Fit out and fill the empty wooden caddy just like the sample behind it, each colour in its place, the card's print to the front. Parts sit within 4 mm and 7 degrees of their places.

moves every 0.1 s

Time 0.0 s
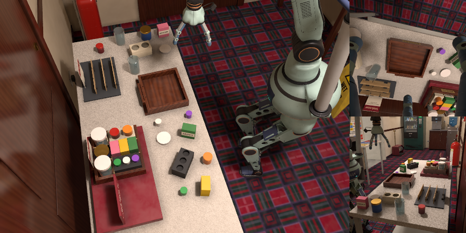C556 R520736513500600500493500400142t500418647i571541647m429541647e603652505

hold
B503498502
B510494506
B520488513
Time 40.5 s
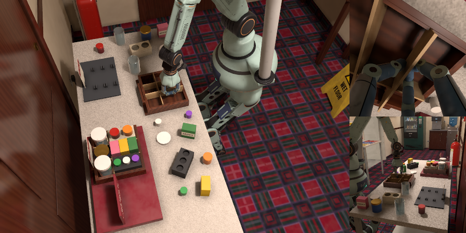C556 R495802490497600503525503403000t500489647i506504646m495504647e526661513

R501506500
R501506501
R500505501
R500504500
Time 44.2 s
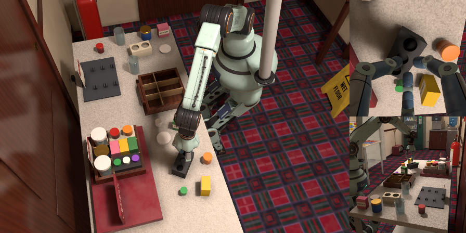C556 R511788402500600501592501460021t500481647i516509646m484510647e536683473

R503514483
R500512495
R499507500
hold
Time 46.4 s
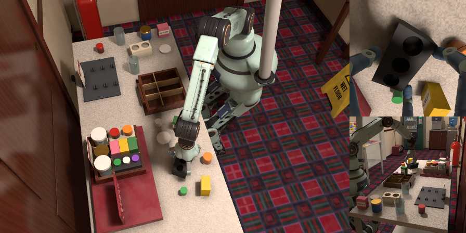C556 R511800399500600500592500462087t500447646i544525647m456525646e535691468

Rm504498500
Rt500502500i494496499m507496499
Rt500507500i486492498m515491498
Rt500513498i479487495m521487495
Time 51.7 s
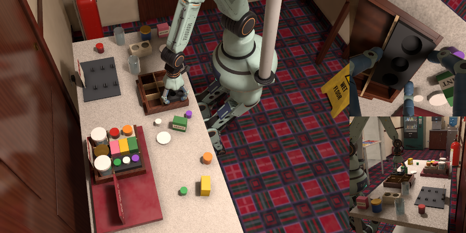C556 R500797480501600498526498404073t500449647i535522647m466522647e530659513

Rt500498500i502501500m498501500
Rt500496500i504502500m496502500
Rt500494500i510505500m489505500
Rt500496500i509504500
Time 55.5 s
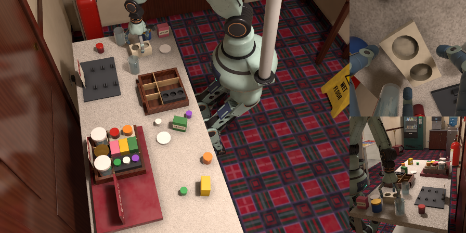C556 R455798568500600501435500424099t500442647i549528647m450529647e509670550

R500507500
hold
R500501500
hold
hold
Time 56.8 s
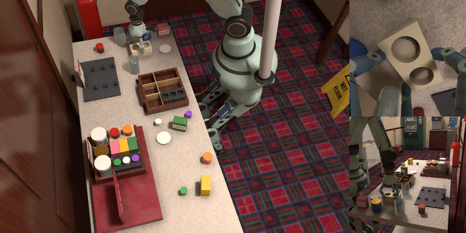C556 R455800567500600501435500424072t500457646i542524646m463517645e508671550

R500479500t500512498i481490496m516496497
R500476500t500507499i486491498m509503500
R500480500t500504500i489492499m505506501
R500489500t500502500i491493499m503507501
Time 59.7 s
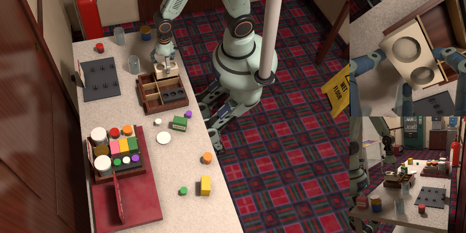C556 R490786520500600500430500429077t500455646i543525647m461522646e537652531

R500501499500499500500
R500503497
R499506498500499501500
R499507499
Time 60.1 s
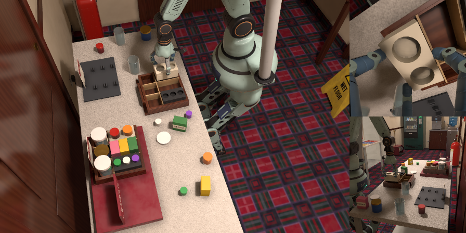C556 R489788519499600500431500428077t500455646i543525647m461522646e536652531

R499506498
R499504496
R499505497
R499508499
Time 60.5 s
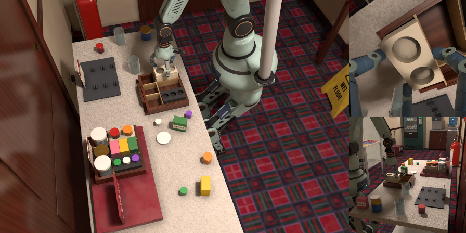C556 R489790518499600500431499428077t500455646i543525647m461522646e534653530

R500510501
R500511501
R500511501
R501510500
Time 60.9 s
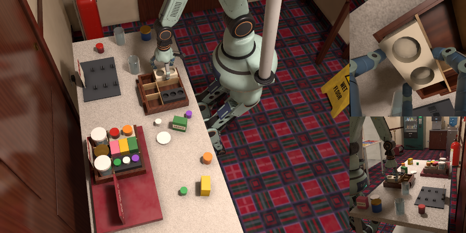C556 R489795518499600500431499428077t500455646i543525647m461522646e529656529

R501508500
R500507500
hold
hold
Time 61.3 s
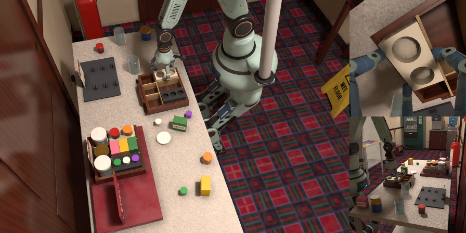C556 R489797518499600500431499428077t500455646i543525647m461522646e527657528

hold
Ri496498500m502501500
Ri499499500m501500500
Rt500499500i501501500m499501500
Rt500496500i503502500m497502500
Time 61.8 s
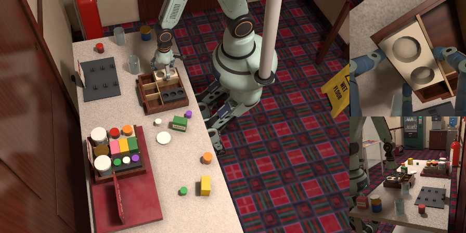C556 R489797518499600500431499428078t500455646i544525647m460521646e527657528

Rt500494500i504503500m495503500
Rt500492500i505503500m494505500
Rt500495500
Ri500500499
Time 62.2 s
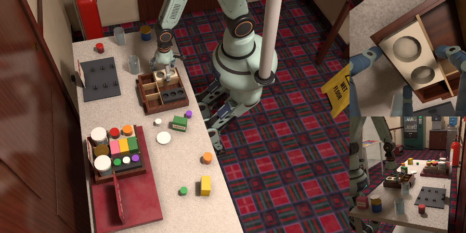C556 R489797518499600500431499428091t500447646i549528647m455526646e527657528

R500499500i498499500
R500493500
R499486503
R494480517500502500500i499499500
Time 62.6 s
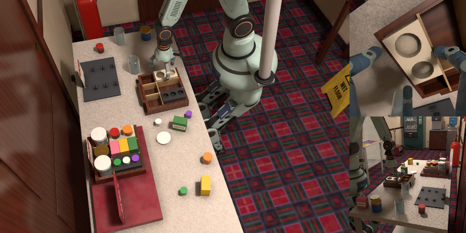C556 R489793520499600500430499428090t500447646i547527647m454526646e530655529

R488479533500505499500
R483486547500512499500
R479493554500518500500
R478497557501521500500
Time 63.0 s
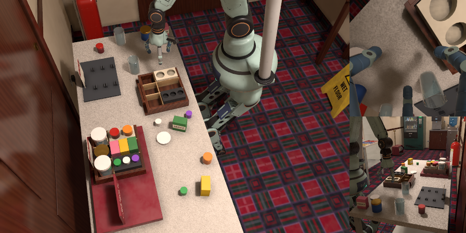C556 R481787540500600499417499444090t500447646i546527647m454526646e532654536

R478497558501522500500
R478497559501522500500
R478497560501522500500
R478498559501522500500
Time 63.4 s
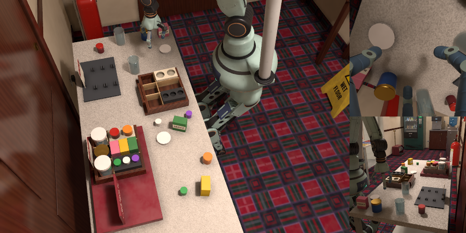C556 R472786566500600499404500474090t500447646i546527647m454526646e526657545

R478498559501522500500
R479497558501521500500
R480499555501519500500
R484506543501514500500
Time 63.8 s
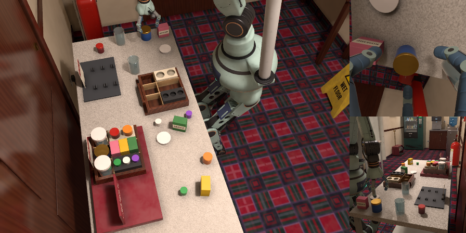C556 R464785590500600499400500503090t500447646i546526647m454526646e519663557

R489512528501507500500
R495513514
R499511504
R500506500501500500500
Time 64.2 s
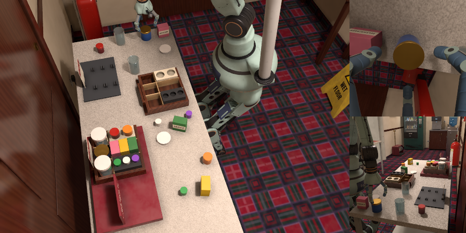C556 R462790596500600499400500507090t500447646i546526647m454526646e514668562

hold
hold
hold
R500506498t500505500i496498500m505497500
R500512496
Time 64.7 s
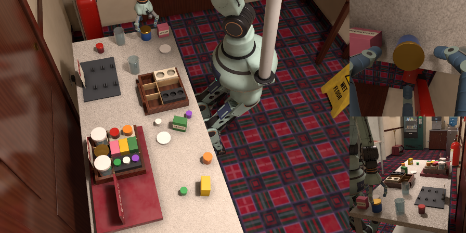C556 R462791595500600500400500507089t500448646i546526647m455526646e514668562

R500515497t500505500i496498500
R500514499501500501500t500505500i496498500m504498500
R500512500t500502500
R500507500500500500500t500507499i490494499m510494499
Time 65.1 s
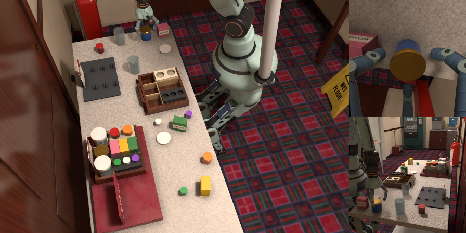C556 R462797595500600501400500507077t500454646i541524647m460523646e511671562

R500503500t500503500i496498500m504498500
R500501500t500509499i489494498m510494498
Rt500498501i503502501m496502501
hold
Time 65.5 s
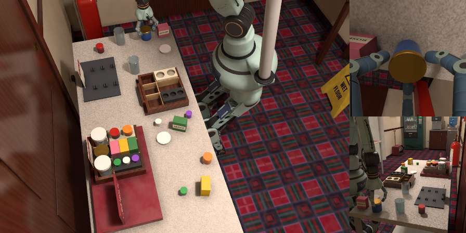C556 R462798595500600500400500507061t500460646i533519646m467519645e511671563

Ri506503501
Rt500508500i496497500m504498500
Rt500502500i498498500m502499500
Rt500506499i492496499m508496499
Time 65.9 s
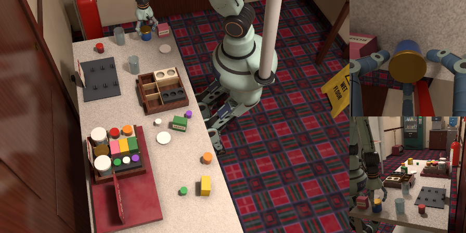C556 R462798595500600500400500507064t500461647i535520647m465520647e511671563

Rt500506500i495497500m504497500
Rt500505500m504497500
Rt500505500i496498500m504498500
Rt500503499i495497499m505497499
Rt500509497i488493496m511494496
Rt500514496i482490494m517490494
Ri483490494
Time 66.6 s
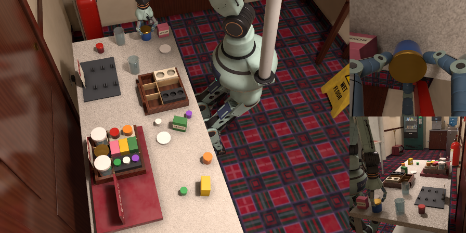C556 R462798595500600500400500507054t500465646i530518646m469518646e511671563

R500497500t500513496
R500488500
R500478500
R500477500
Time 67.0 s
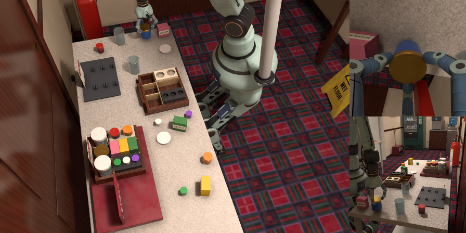C556 R462795595500600500400500507054t500465646i530518646m469518646e513669561

R500481500
R500489500
hold
hold
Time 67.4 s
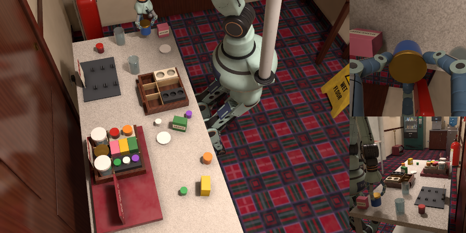C556 R462788595500600500400500507054t500465646i530518646m469518646e515666560

R500498499
R500489496
R501480488500499500500
R504478468500495500500
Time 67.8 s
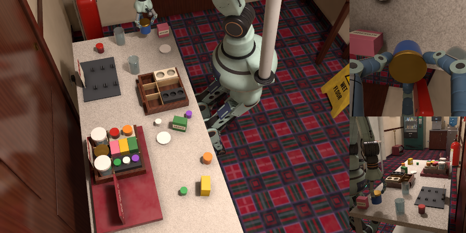C556 R462783592500600500400500507054t500465646i530518646m469518646e518664558

R506481449499491500500
R507485438498488499500
R508490436498486499500
R508492436498485499500
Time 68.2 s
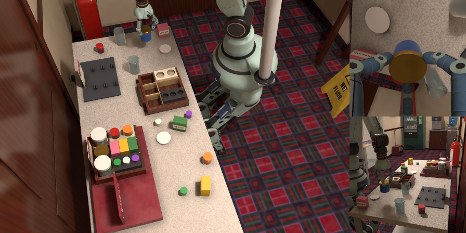C556 R464777568500600499401500490054t500465646i530518646m469518646e525657546

R508492435498484500500
R508492436497485500500
R508492436497485499500
R508492435497485499500
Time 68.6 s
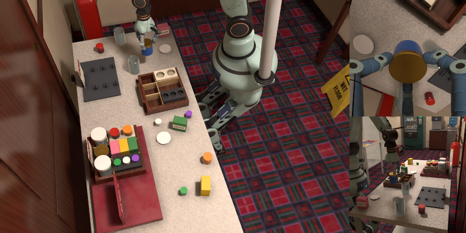C556 R467774540501600497405500467054t500465646i530517646m469518646e532654537

R508492435497485500500
R508492435497484500500
R508493436497484500500
R508499437497485500500
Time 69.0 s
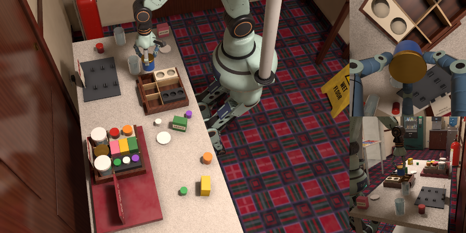C556 R470770515502600495414499449054t500465646i530517646m469518646e534653531

R507508443497487500500
R504523460498491500500
R502533480498495500500
R501528493i483491494m517492495
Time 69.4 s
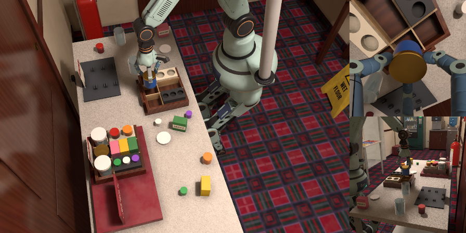C556 R472777495502600494424498435054t500466646i530517646m469518646e528657524

R500517499
R500507500
R500502500
hold
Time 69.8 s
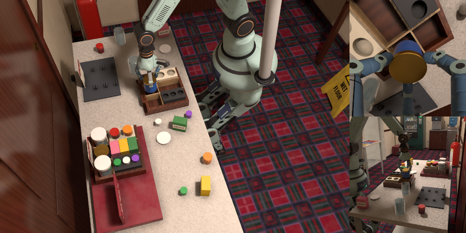C556 R472783494502600492424497435054t500466646i530517646m469518646e526659523

hold
R500503500501500501500
R501506500501500502500
R502505501
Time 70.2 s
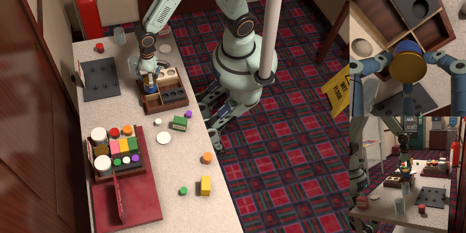C556 R472785494501600493424496435054t500466646i530518646m469518646e525659522

R502503502501500500500
R501503500502500501500
R501504498503500501500
R501507497504499501500
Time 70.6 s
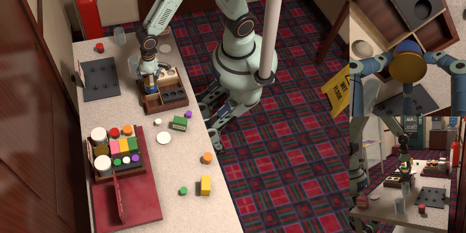C556 R473787494500600497424498434054t500466646i530518646m469518646e525659521

R500511497504500501500
R500513498503500501500
R500513499
R500511500
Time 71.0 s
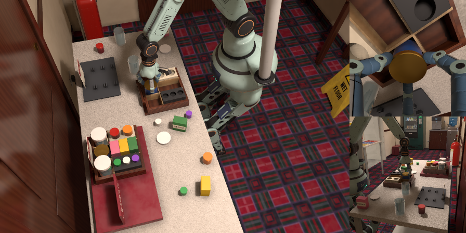C556 R473792493499600500425499434054t500466646i530518646m469518646e522662519

R500510500
R500507500
R500505500
Ri482492493m517491494
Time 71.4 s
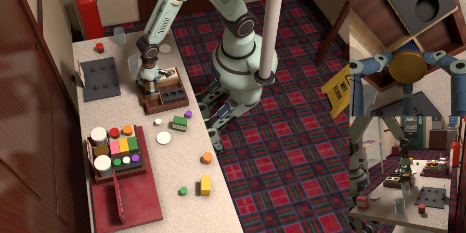C556 R473795493499600500425499434054t500466646i530517646m469518646e520664518

hold
hold
Rt500506499i491496498m509496498
R500500500t500501500i500499500m501500500
Rt500498500i502501500m498501500
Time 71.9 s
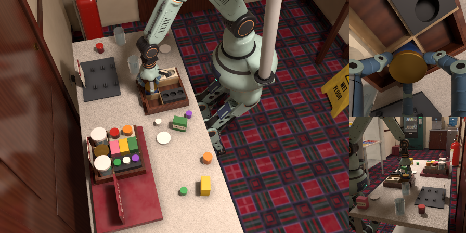C556 R473795493499600500425499434055t500465646i530518646m469518646e520664518

Rt500496500i504502500m497502500
Rt500490500i508504500m493504500
Ri508504500m493504500
Rt500494500i505503500m495503500
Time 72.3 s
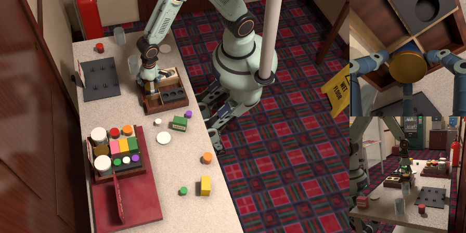C556 R473795493499600500425499434070t500457647i537522647m463522647e520664518

Ri502501500m498501500
R500497500
R500491500
R502484494
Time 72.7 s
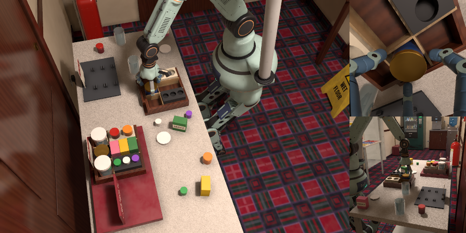C556 R473793493499600500425499434074t500455646i539523646m461523647e521663518

R504479483500499500500
R507482468500496500500
R511492454500493499500
R513500445500490499500
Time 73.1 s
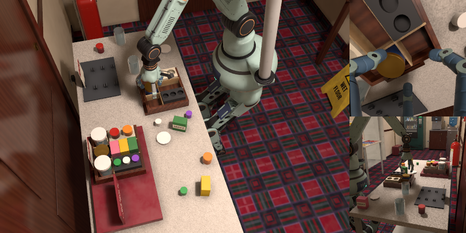C556 R475787483499600500427499431074t500455646i539523646m461523647e525661514

R513503443500489499500
R513504446499490499500
R513508450499491499500
R509515461499492500500
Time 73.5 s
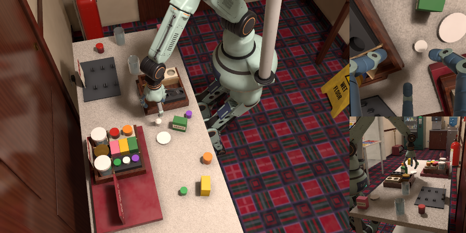C556 R481789457500600501440501420074t500455646i539523646m461523647e524667502

R505523479499495500500
R502523493
R500517499
R500508501
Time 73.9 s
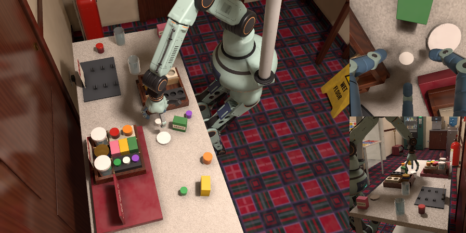C556 R482797451500600500444500417074t500455646i539523647m461523647e521673496

R500503501
hold
R500500500
hold
R500503500t500512500i490494500m510494500
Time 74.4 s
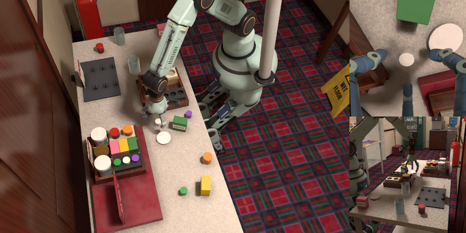C556 R482798451500600500444500417074t500455646i539523647m461523647e521673496

R499508501
R499513502501499500500t500512500i490494500m510494500
R499515501t500502499i497498499m503498499
R500513500t500506499i492495498m508495498
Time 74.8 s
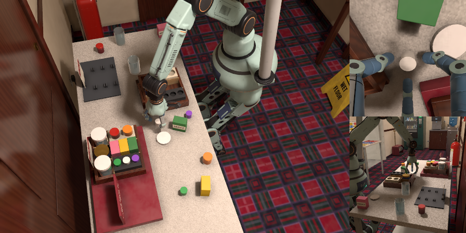C556 R481803451500600501444501417050t500468646i529517647m471517647e519676495

R500509500t500502500i498499500m503499500
R500505501t500507499i492495498m508495498
R500502500t500499501i501501501m499501501
Rt500504499i494497499m505497499
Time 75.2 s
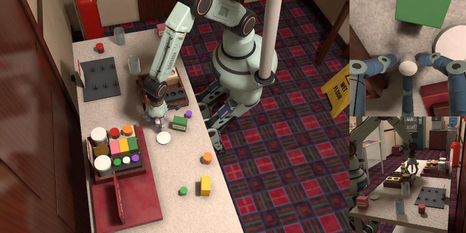C556 R481806452500600501444501417039t500472646i523514645m477513645e518677494

Rt500498501i503501502m497502502
Ri502501501m498501501
Rt500510501i493496501m507496501
Ri490495500m510494500
Rt500504500i497498500m503498500
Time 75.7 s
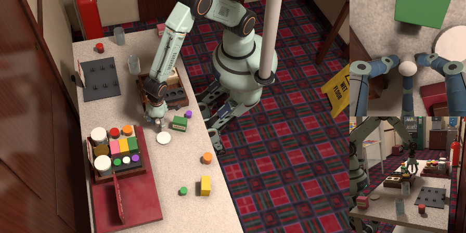C556 R481806451500600501444501417029t500479647i520511647m480511647e518677494

Rt500505498i493496497m507496497
Rt500507496i490494495m510494495
Rt500510496i487493494m513493494
R500494500i489494495m511494495
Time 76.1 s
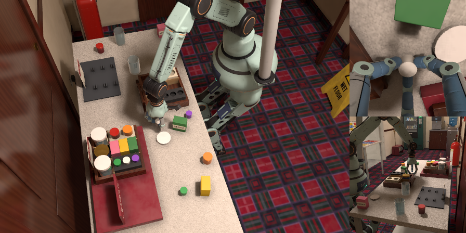C556 R481806451500600501444501417022t500481646i516509646m483509646e518677494

R500483500
R500477500
R500478501
R500485500
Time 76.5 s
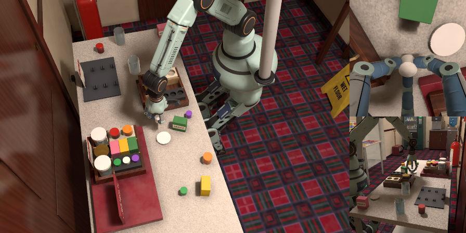C556 R481798452500600500444500417022t500481646i516509646m483509646e521673497

R500493500
hold
hold
hold
R502490503
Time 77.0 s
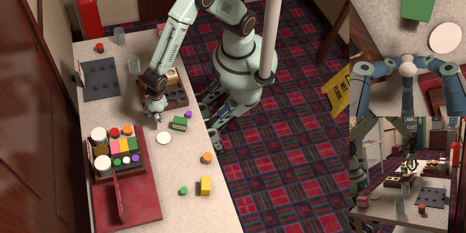C556 R481796452500600501444501417022t500481646i516509646m483509646e521672497

R505480510500500499500
R513478527499500497500
R521482544499500495500
R525488554500501494500
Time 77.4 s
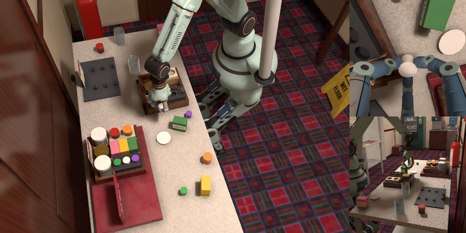C556 R487787463504600499444502417022t500481646i516509646m483509646e527663507

R525493553501501493500
R522499545501500494500
R516505533500500496500
R508508517
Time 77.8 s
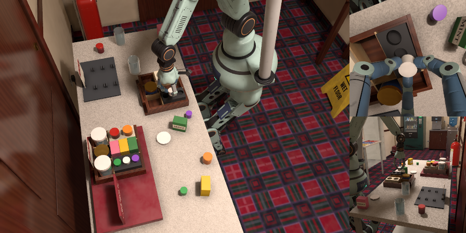C556 R497787482511599499444505417022t500481646i516509646m483510646e532657517

R503509506501500499500
R501507500
hold
hold
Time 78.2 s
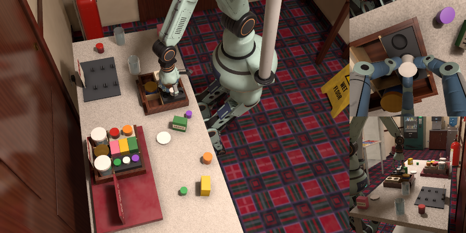C556 R498789483512599499444506417022t500481646i516509646m483510646e530658516

hold
R499501502
R499502503500500499500
R500503502
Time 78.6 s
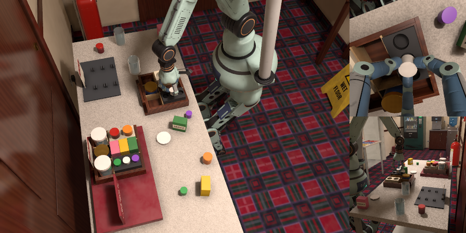C556 R498790484513599499444507417022t500481646i516509646m483510646e530658516

R500504500
R499503500
R498502500500500501500
R500503501500500504500
